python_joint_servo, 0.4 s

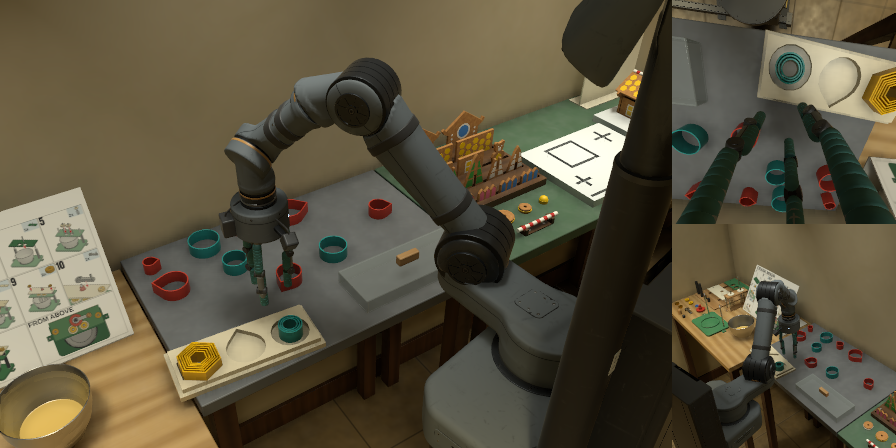R joints 7 -31 33 100 -14 56 -29, 560 133 76, -1 0 -100, -61 79 1, 59. Torso joints 723. Base. Camera -233 677 944, 59 -53 -61, -68 -73 -2
arm.servo_j([0.123, -0.535, 0.571, 1.746, -0.251, 0.975, -0.514])
arm.gripper.move(0.059)
torso.move(0.723)
base.move(0.000, 0.000, 0.000)

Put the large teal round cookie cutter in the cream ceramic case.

arm.servo_j([0.055, -0.314, 0.871, 1.166, -0.356, 1.301, -0.770])
arm.gripper.move(0.062)
